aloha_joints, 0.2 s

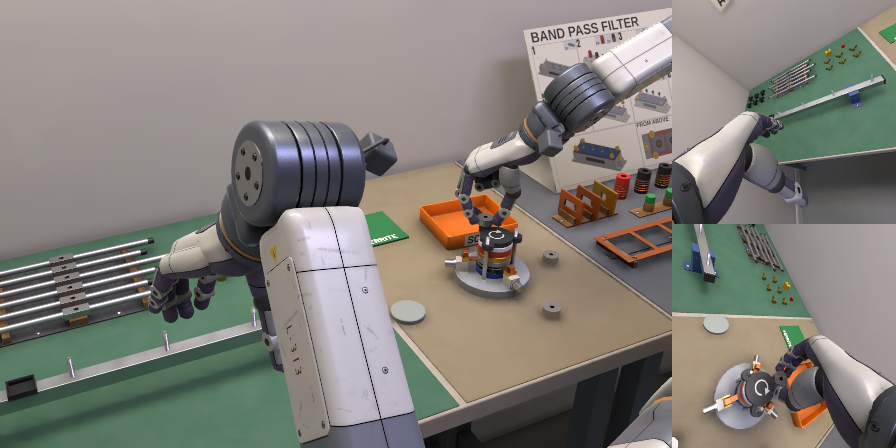R joints 116 39 -120 117 -113 50 -114, 534 -99 96, 0 -1 -100, 93 38 0, 17, tips 16 30 124, 23 63 125, 6 61 125, -10 43 56, -22 42 51. L joints 22 77 18 116 80 -97 21, 438 445 242, 0 0 -100, -100 0 0, 96, tips 15 12 123, 21 -106 124, 4 -106 125, -13 -107 122, -28 -104 102. Torso joints 634. Base. Camera -7 771 665, 61 -62 -50, -72 -70 -1
[0.376, 1.350, 0.312, 2.017, 1.394, -1.693, 0.373, 1.00, 0.015, 0.012, 0.123, 0.021, -0.106, 0.124, 0.004, -0.106, 0.125, -0.013, -0.107, 0.122, -0.028, -0.104, 0.102, 2.030, 0.688, -2.091, 2.042, -1.971, 0.875, -1.986, 0.17, 0.016, 0.030, 0.124, 0.023, 0.063, 0.125, 0.006, 0.061, 0.125, -0.010, 0.043, 0.056, -0.022, 0.042, 0.051, 0.634, 0.000, 0.000, 0.000]

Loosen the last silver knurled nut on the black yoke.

[0.374, 1.349, 0.315, 2.017, 1.393, -1.695, 0.371, 1.00, 0.015, 0.012, 0.123, 0.021, -0.106, 0.124, 0.004, -0.106, 0.125, -0.013, -0.107, 0.122, -0.028, -0.104, 0.102, 2.022, 0.733, -2.096, 2.009, -1.849, 0.742, -2.291, 0.02, 0.016, 0.043, 0.120, 0.023, 0.057, 0.123, 0.006, 0.054, 0.122, -0.010, 0.043, 0.056, -0.022, 0.042, 0.051, 0.633, 0.000, 0.000, 0.000]
